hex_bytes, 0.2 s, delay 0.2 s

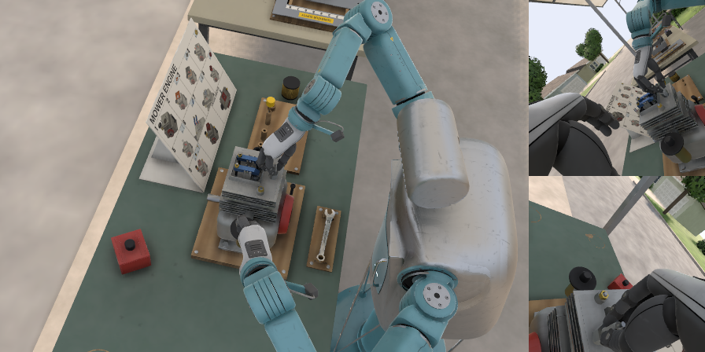R 127 1138 848, 0 100 0, -87 0 -49, 3, tips 14 37 124, 21 55 125, 4 55 125. L 63 1041 565, -8 94 33, 22 34 -91, 82, tips 15 2 125, 21 -96 126, 4 -96 125. Base. Camera 2169, 7 81 58, 100 -9 0

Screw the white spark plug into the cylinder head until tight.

7FD80D8007FC807D45FFF800800800800800800800800800800800800800800800244800800800800800800800800800800800800
